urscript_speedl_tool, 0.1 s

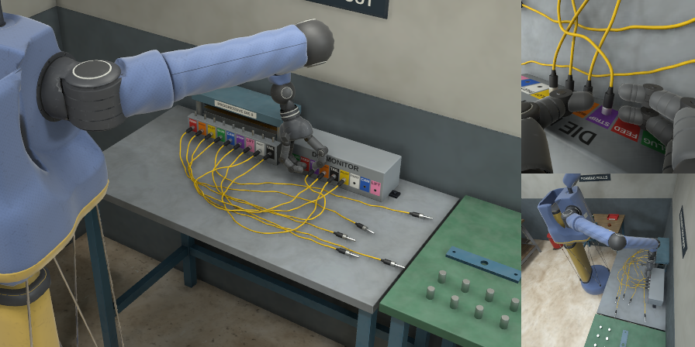R 148 1362 2114, 32 91 -26, -81 40 42, 29, tips 0 -29 158, 15 22 158, -15 24 158. Base. Camera 1414, 0 55 84, 100 0 0

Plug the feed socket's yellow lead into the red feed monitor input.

speedl(in_tool([0.112, -0.120, 0.001, -0.23, 0.16, 0.82]), a=5)
rq_move(215)
set_thumb([0.000, -0.120, 0.083])
set_index([0.000, 0.134, 0.064])
set_middle([0.000, 0.139, 0.064])
set_base([0.000, 0.000, 0.00])
